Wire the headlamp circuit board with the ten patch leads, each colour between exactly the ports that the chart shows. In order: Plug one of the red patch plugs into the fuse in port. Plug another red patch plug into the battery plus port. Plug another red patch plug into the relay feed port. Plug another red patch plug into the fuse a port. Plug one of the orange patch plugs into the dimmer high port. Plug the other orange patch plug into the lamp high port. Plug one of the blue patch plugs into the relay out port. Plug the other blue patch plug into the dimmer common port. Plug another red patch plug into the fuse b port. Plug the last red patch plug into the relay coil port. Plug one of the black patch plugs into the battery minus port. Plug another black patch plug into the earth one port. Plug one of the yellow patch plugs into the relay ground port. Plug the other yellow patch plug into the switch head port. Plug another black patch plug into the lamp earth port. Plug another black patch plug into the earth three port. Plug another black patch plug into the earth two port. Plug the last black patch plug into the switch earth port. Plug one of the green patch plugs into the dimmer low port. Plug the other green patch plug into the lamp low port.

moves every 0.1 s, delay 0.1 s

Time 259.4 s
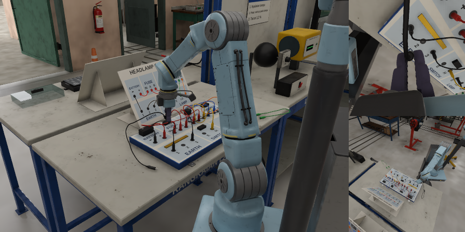C526 R499632512496600499475500597010e538537456

R519515515497515522500
R517519515498514521500
R515523513499513520500
R514527511500512518500
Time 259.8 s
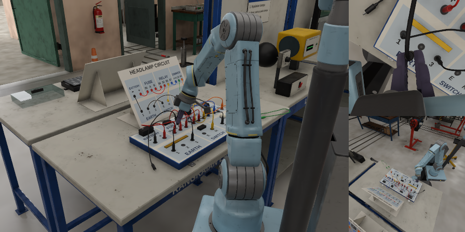C526 R507638518464593498497501600010e549539463

R512530509501511515500
R508532507501509511500
R504529503501505506500
R502522501
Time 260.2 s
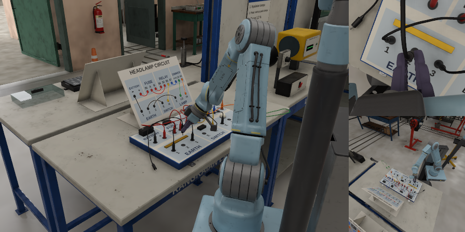C526 R512651523444583506512501599010e563546474

R500512500
hold
R500500499
hold
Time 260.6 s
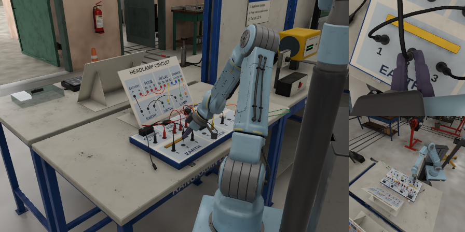C526 R512657523442581507513501599010e567550479

hold
hold
hold
hold
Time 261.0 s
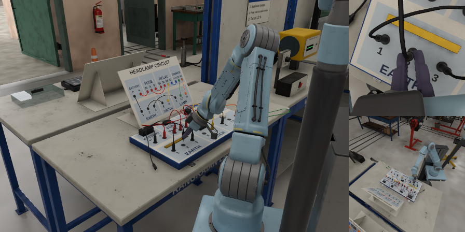C526 R512657523442582507513501599010e567550479

hold
R500502501
R500505501
R500509500
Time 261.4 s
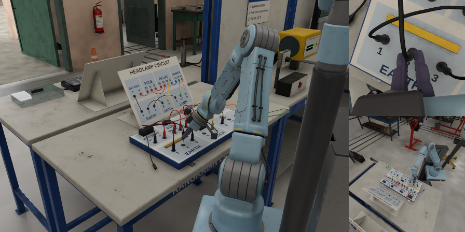C526 R512658523442582507513501599010e567550480

R500512500
R500511500
R500509500
hold
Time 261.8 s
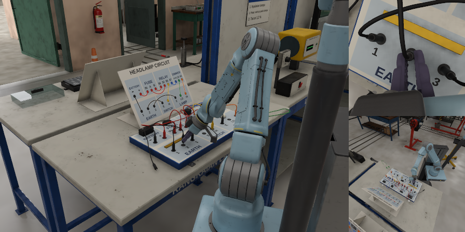C526 R512662523442581507513501599010e569554483

R500503500500500500500
hold
hold
hold
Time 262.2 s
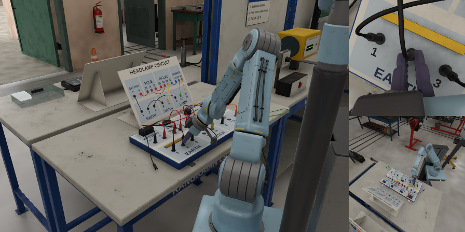C526 R512663523442581507513501599010e570554484

hold
R500505500
R500509500
R500510500
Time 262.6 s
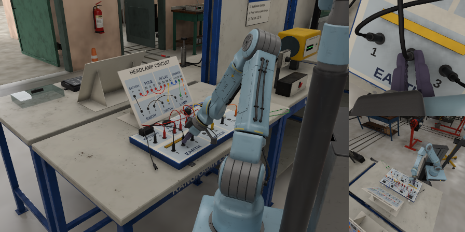C526 R512664523442581507513501599010e570555484

R500511500
hold
hold
R500504500
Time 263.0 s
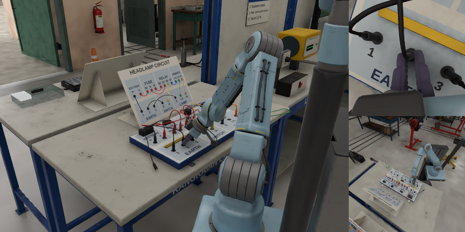C526 R512665523441581507513501599010e572557486

R500501500
hold
R500500500
hold
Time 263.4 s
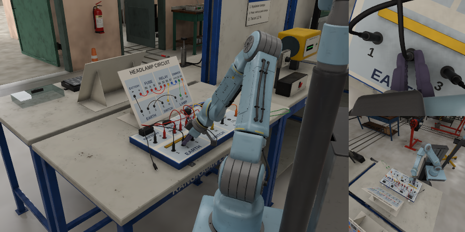C526 R512665523442581507513501599010e572557486

hold
R500500500500500500510
R500500500500500500507
hold
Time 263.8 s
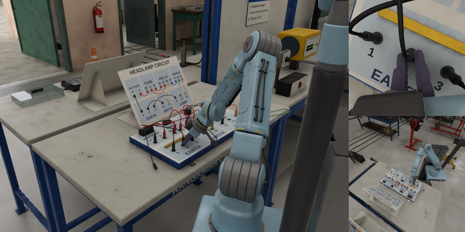C526 R512665523442581507513501599012e572556486

hold
R501499500
R502497499
R504490498
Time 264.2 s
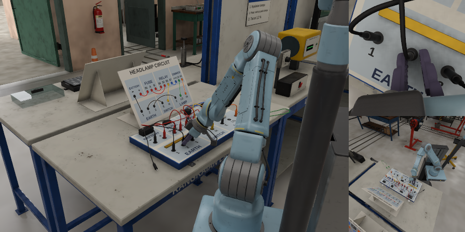C526 R512665523442581507513501599017e571556486

R507480497499500499500
R507474496499500494500
R505473496498500487500
R502475496497501482500e454475468
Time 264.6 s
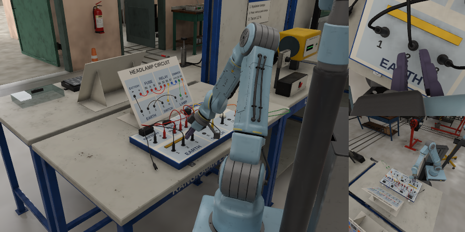C526 R515656521447585506514501599017e566549478

R499478495497502480500e457481471
R497483495497502479500
R494485495496503479500
R492486494495504479506
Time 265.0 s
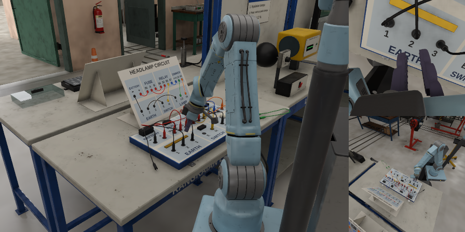C526 R515647519475597503517501598017e548540465

R490487493495505477500e472499492
R486489492494507475500
R484490491493509473500
R479492489492511473500
